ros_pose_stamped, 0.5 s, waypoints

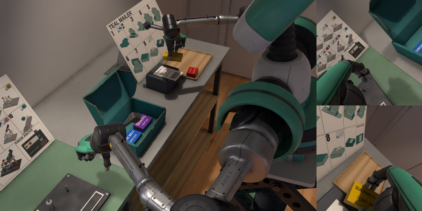R 546 -356 880, 0 -1 -100, 16 -99 1, 39, tips 15 18 124, 24 71 126, 7 73 125, -10 42 56, -22 41 51. L 475 315 885, -1 -1 -100, -97 26 0, 56, tips 15 -12 125, 23 -83 125, 6 -82 125, -9 -40 65, -22 -39 59. Base. Camera 12 793 1635, 36 -68 -64, -89 -46 -1
right_pose: {position: {x: 0.5457, y: -0.3561, z: 0.8796}, orientation: {x: 0.997, y: 0.078, z: 0.002, w: 0.006}}
right_gripper: {position: 0.0391}
right_thumb: {thumb_x: 0.0146, thumb_y: 0.0178, thumb_z: 0.1242}
right_index: {index_x: 0.0241, index_y: 0.0713, index_z: 0.1257}
right_middle: {middle_x: 0.0067, middle_y: 0.0726, middle_z: 0.1253}
right_ring: {ring_x: -0.0103, ring_y: 0.0419, ring_z: 0.0564}
right_little: {little_x: -0.0219, little_y: 0.0415, little_z: 0.0511}
left_pose: {position: {x: 0.4748, y: 0.3154, z: 0.8847}, orientation: {x: 0.610, y: -0.792, z: 0.002, w: 0.005}}
left_gripper: {position: 0.0561}
left_thumb: {thumb_x: 0.0148, thumb_y: -0.0115, thumb_z: 0.1246}
left_index: {index_x: 0.0233, index_y: -0.0827, index_z: 0.1249}
left_middle: {middle_x: 0.0059, middle_y: -0.0825, middle_z: 0.1251}
left_ring: {ring_x: -0.0095, ring_y: -0.0400, ring_z: 0.0654}
left_little: {little_x: -0.0215, little_y: -0.0392, little_z: 0.0592}
base: {forward: 0.0000, left: 0.0000, turn_left: 0.000}

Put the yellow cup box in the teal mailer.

right_pose: {position: {x: 0.5099, y: -0.2616, z: 0.8858}, orientation: {x: 0.932, y: 0.361, z: 0.000, w: 0.000}}
right_gripper: {position: 0.0242}
right_thumb: {thumb_x: 0.0156, thumb_y: 0.0398, thumb_z: 0.1192}
right_index: {index_x: 0.0228, index_y: 0.0607, index_z: 0.1233}
right_middle: {middle_x: 0.0059, middle_y: 0.0618, middle_z: 0.1221}
right_ring: {ring_x: -0.0105, ring_y: 0.0422, ring_z: 0.0562}
right_little: {little_x: -0.0214, little_y: 0.0411, little_z: 0.0513}
left_pose: {position: {x: 0.4748, y: 0.3152, z: 0.8848}, orientation: {x: 0.610, y: -0.792, z: 0.002, w: 0.005}}
left_thumb: {thumb_x: 0.0149, thumb_y: -0.0116, thumb_z: 0.1247}
left_index: {index_x: 0.0232, index_y: -0.0832, index_z: 0.1255}
left_ring: {ring_x: -0.0095, ring_y: -0.0400, ring_z: 0.0655}
left_little: {little_x: -0.0212, little_y: -0.0392, little_z: 0.0598}
